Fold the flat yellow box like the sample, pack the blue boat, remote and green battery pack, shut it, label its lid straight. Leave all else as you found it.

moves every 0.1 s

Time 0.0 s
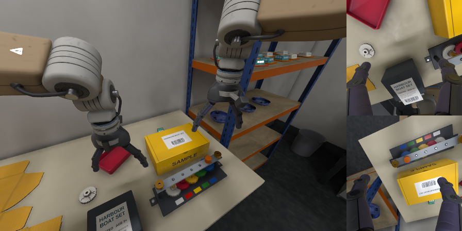C532 R535562333500600500401500489126t500426646i500574647e567490285 L459585313500600500599500511126t500575646i500426647e418502278 E494532

R500499498 L500499499
E509502
E532508
E565516
E600525
R500499499 E628531
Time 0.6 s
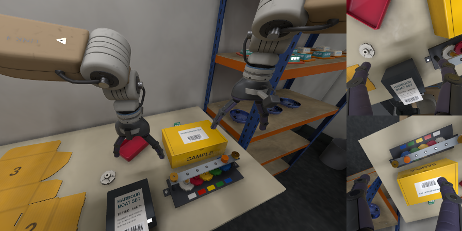C535 R555561324500600500400500509126t500426646i500574647e577489271 L477584320500600500600500491126t500575646i500426647e430501294 E505535

E645535
E648536
E636533
E610527
E575519
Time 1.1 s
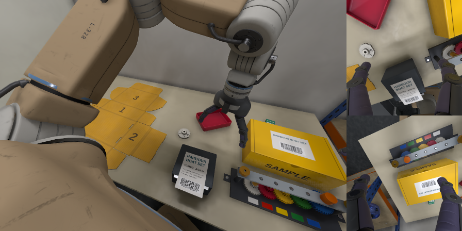C545 R604557267500600500430500572126t500426646i500574647e587486213 L543581315500600500570500428126t500575646i500426647e490497326 E546545

hold
hold
hold
hold
hold
hold
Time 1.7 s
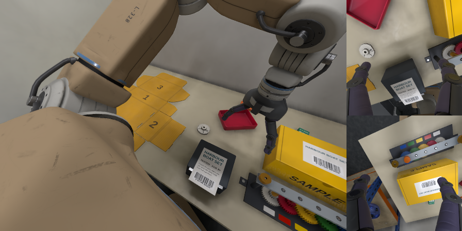C547 R609557252500600500441500581126t500426646i500574647e583485201 L554580308500600500559500419126t500575646i500426647e504497327 E554547

hold
R499497499 L499496499
R498491499e503498504 L499491499e502497501
R498483499e506493505 L498483499e502491502
R499476499e505487506 L499477499e502485502
R499472499e501483507 L499472500e502481499
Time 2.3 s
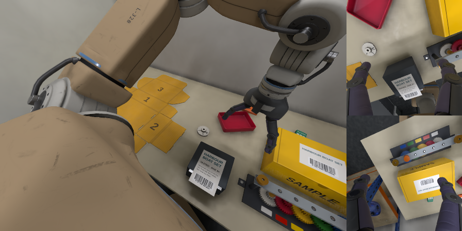C547 R609556253500600500441500581126t500426646i500574647e585487202 L554579309500600500559500419126t500575646i500426647e504498328 E554547

R498470499e496479508 L499469500e501479498
R498474499e496480506 L499473499e501480499
R499476499e498480504 L499476499e502481499
R499477499e499479504 L499477499e502481499
R499477499e498479503 L499476499e502481500
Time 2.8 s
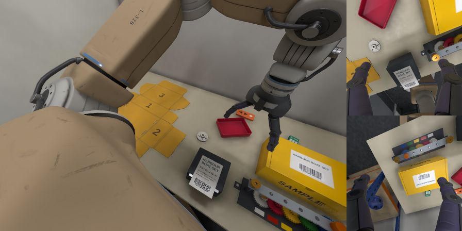C547 R610555253500600500441500581126t500426646i500574647e585488204 L556578309500600500559500419126t500575646i500426647e506499329 E554547

R499476499e498479504 L499475499e502481500
R498477499e498480504 L498477499e502482500
R498477499e499480504 L499477499e502483500
R498482499e502482502 L499482500e503486501
R499489499e504488501 L499489500e504492502
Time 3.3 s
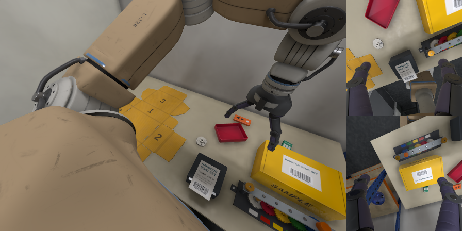C547 R611556254500600500441500581126t500426646i500574647e586488205 L557579310500600500559500419126t500575646i500426647e507502330 E554547

Le503499502
hold
hold
hold
hold
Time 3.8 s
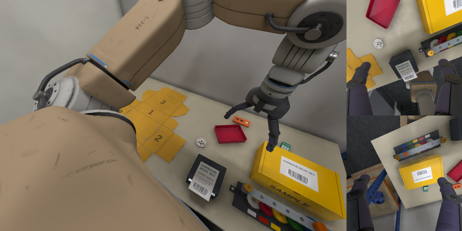C547 R611557254500600500441500581126t500426646i500574647e586489205 L557580310500600500559500419126t500575646i500426647e508503330 E554547

R494509493501492500500t500510500i500490500e507499488 L492504500500492500500t500489500i500511500e496499504
R490519488501484500500t500512500i500488500e512497476 L486510501499484500500t500488500i500512500e491498508
R487523485502481500500t500511500i500489500e513499473 L483513501499480500500t500489500i500511500e489497510
R487524484502480500500t500508499i500490499e513502477 L483513501499480500500t500493499i500510499e488496509
R488523485502480500500t500506500i500489500e514506481 L483513501499480500500t500494500i500511500e489496507
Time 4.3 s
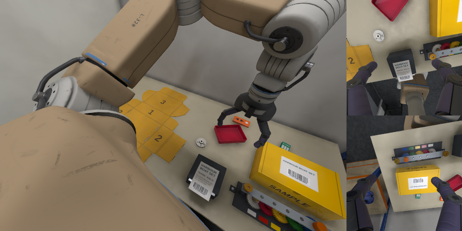C547 R607566249500600501423499564103t500440646i500559647e591488194 L551585311500600499577499436103t500560646i500441647e503502334 E554547

R488524485501480500500t500505500i500489500e516511483 L482514501498480500500t500495500i500511500e490500509
R488523485501480500500t500506500i500488500e515512486 L483513502498480500500t500494500i500512500
R488523486501480500500t500507500i500489500 L483514502498480501500t500493500i500512500
R488523486501480500500t500508500i500489500 L483513502499480501500t500492500i500512500
R488524485502480500500t500508500i500488500 L482513501499480500500t500492500i500512500
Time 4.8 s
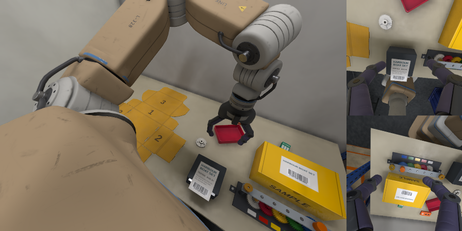C547 R602579242499600503406498533076t500450646i500542647e598493186 L543593312500600496594499467075t500550646i500458647e498505340 E554547

R488524485502480500500t500508500i500488500 L483513501499480500500t500492500i500512500
R488523485501480500500t500508500i500488500 L483513501499480500500t500492500i500512500
R489523486501481500500t500508500i500488500 L483513502499481500500t500492500i500512500
R489523486501481499500t500511500i500487500 L483513502499480500500t500489500i500512500
R488523485501480500500t500512500i500494500 L483513501499480501500t500488500i500505500
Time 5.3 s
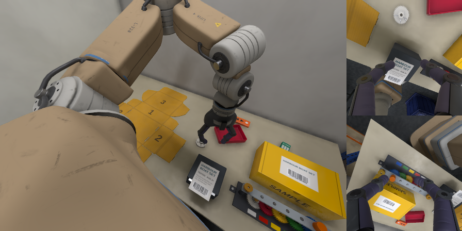C547 R596592235498600505400498498044t500463646i500524647e603499181 L535601313502600495600498502044t500537646i500476647e493511347 E554547

R488523485501480500500t500512500i500495500 L483513501499480501500t500488500i500505500
R488524486502480500500t500513500e507511497 L483514501499481500500t500488500
R489524486502481499500t500504499i500491498 L483514502499481500500t500496499i500508498
R488523485501480500500t500512495i500478491 L483514502498480500500t500487495i500522491
R488523486501480500500t500503500i500501500e512524495 L483513501498480500500t500495499i500506498
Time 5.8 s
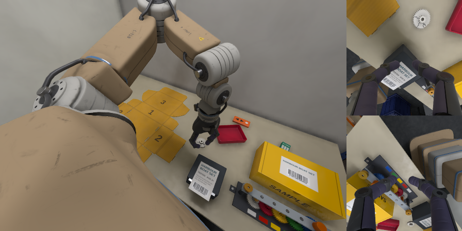C547 R591605228496600507407499463016t500479645i500512644e607505179 L526608314504600493593499537017t500521645i500488644e488517352 E554547

R489524486501480500500i500507502e512526495 L483513501499480500500t500488497i500512495
R489523486501481500500 L484512501499481501500t500503503i500487505
R493513490501488499500 L490507500499488500500i500488504
hold
hold
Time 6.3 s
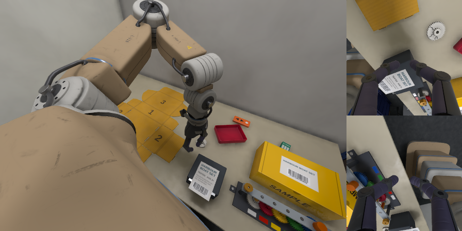C547 R587613223495600507419500441021t500481646i500518646e611513178 L521613314506600492581500559019t500519646i500483646e484521355 E554547

Lt500501500
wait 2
L499498499
R498498499
L499498499
R499498499
hold
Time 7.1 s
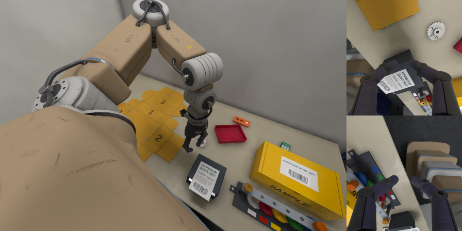C547 R587613223495600507419500441021t500481646i500519646e611513178 L521613314505600492581500558022t500520646i500481646e484521355 E554547

hold
B500501502
B501504509
B502509519
B503515530
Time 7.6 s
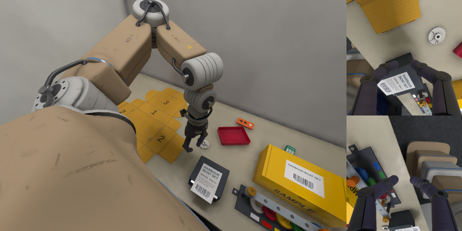C547 R587613223495600507419500441021t500481646i500519646e610513176 L521613314505600493581500558022t500520646i500481646e485521355 E554547

L498499502500500500500 B503520540
B504524550
B504528559
B504531566
B505535573
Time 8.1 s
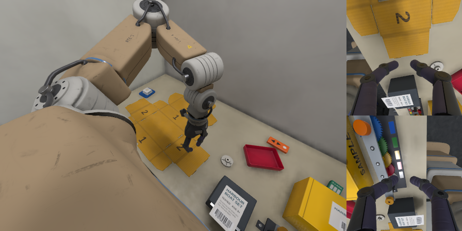C547 R587613223495600507419500441021t500481646i500519646e610513173 L520613314505600493581500558022t500520646i500481646e487521354 E554547

B505538577
B505540581
B505541585
R498498500500500500500 B505541585
B505541586
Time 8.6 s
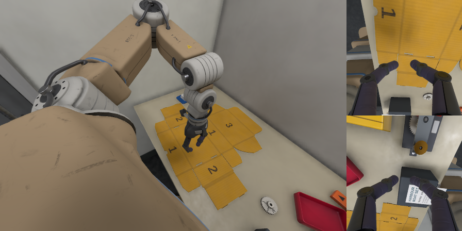C547 R587613222495600507419500441021t500481646i500519646e610513172 L520613314505600493581500558022t500520646i500481646e488521353 E554547

B505540584
B505539581
L499499498 B505538577
B505534571
B505531565
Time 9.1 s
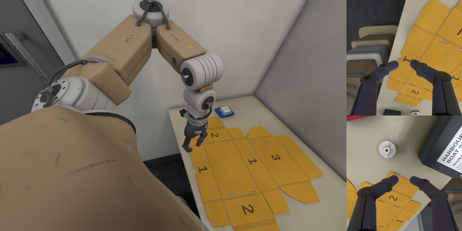C547 R587613222495600507419500441021t500481646i500519646e610513173 L520613314505600492581500558022t500520646i500481646e487521353 E554547

B504527556
B503523547
B503518538
B502513528
B501508517
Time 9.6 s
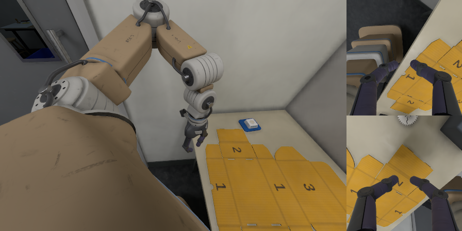C547 R587613222495600507419500441021t500481646i500519646e611513176 L521613314505600492581500558022t500520646i500481646e485521354 E554547

hold
hold
hold
hold
hold
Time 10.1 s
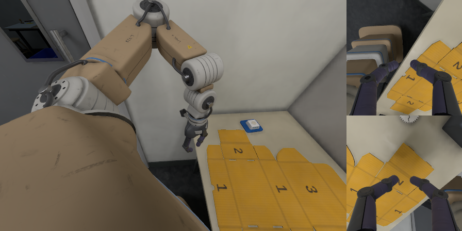C547 R587613223495600507419500441021t500481646i500519646e611513178 L521613314505600493581500558022t500520646i500481646e484521355 E554547

E497500
E480501
E451504
E416507
E384510
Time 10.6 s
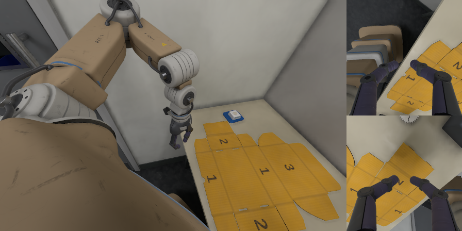C548 R587612241494600506433500426021t500481646i500519646e619512201 L503613317507600494568500574022t500520646i500481646e459521349 E543548

E363511
E358512
E370511
E394509
E431506
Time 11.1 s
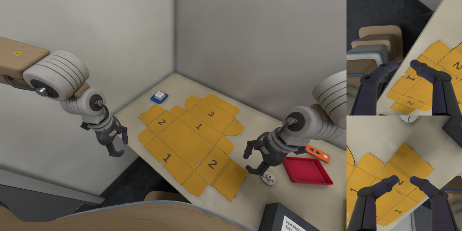C551 R562611292491600501492500400021t500481646i500519646e612511281 L450612301509600499508500600022t500520646i500481646e395520299 E505551

hold
hold
hold
hold
hold
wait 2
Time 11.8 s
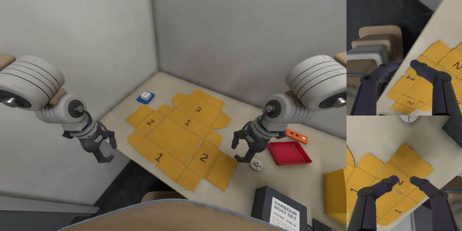C552 R557611297491600500500500400021t500481646i500519646e608511290 L444611297509600500500500600022t500520646i500481646e390519290 E500552

B498498493
B495495480
B493493470
B493494473
hold
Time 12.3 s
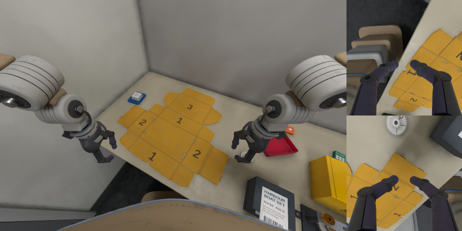C552 R557611297491600500500500400021t500481646i500519646e607511292 L444611297509600500500500600022t500520646i500481646e389519290 E500552

hold
hold
hold
hold
hold
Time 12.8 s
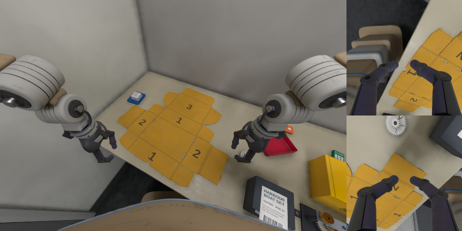C552 R557611297491600500500500400021t500481646i500519646e608511290 L444611297509600500500500600022t500520646i500481646e390519290 E500552

hold
hold
R497501511500507500500t500503500i500498500 L495501516500507500500t500497500i500502500
R494504523500515499500t500504499i500495499 L491503533500515501500t500495500i500504500
R492505530500519499500t500514494i500481492 L489505544501518501500i500504500
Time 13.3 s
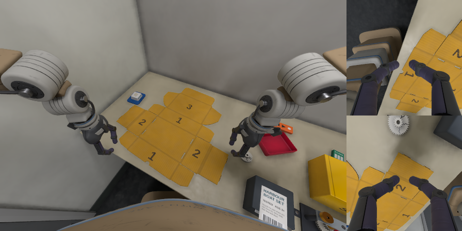C552 R556613304492600501487500401014t500484645i500515646e606512292 L442613306508600498513501599016t500516646i500483646e390520291 E500552

R492505530500519499500t500505498i500494498 L489505544501518501500t500496498i500506498
R493505529500518499500t500513495i500482492 L489504542501519501500t500488495i500517493
R493505528500519499500t500499501i500500501 L489504542501519502500t500496499i500505499
R494507525500519499500t500508497i500487495 L490507539502519502500t500493497i500510496e519500511
R495511522500517499500t500493503i500509504 L491511535502518501500t500506503i500492504
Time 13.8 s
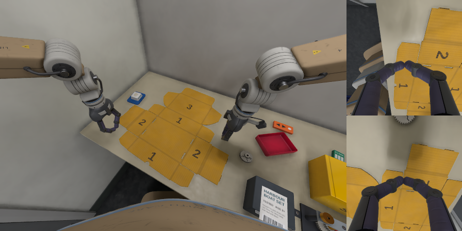C552 R552616318495600502456499410000t500492643i500504642e598516297 L436616327506600497544501590000t500508643i500494643e396522295 E500552

R495522519501513499500i500509504 L493521529502514501500
R496533516501508499500e484523512 L495533522501508501500
R498543509501504500500t500498501e485530511 L497543511501504501500
R499545503e491536508 L499546503t500501500
R500531499e497529504 L500532498
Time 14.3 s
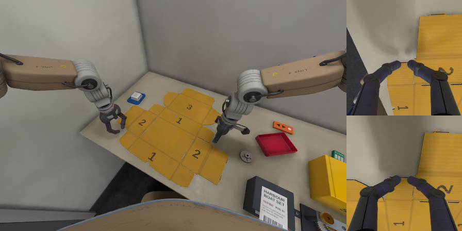C552 R551636324496600502446500416011t500485646i500513646e591529302 L434636335504600496554501584012t500514646i500486647e404533300 E500552

Re500513501
L500499498
R500498498
hold
R500501499 L500501499
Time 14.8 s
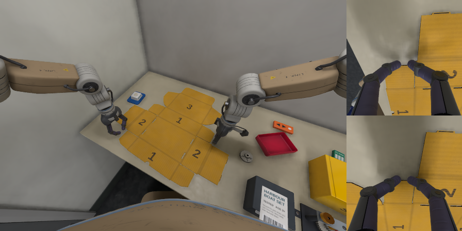C552 R551637324495600503446500416011t500486646i500513646e592532302 L434637335504600497554500584012t500514646i500486647e404535300 E500552

R500502499 L500502499
R500503499 L500503499
R500503499 L500502499
R500502499 L500502498
R500501499 L500501498
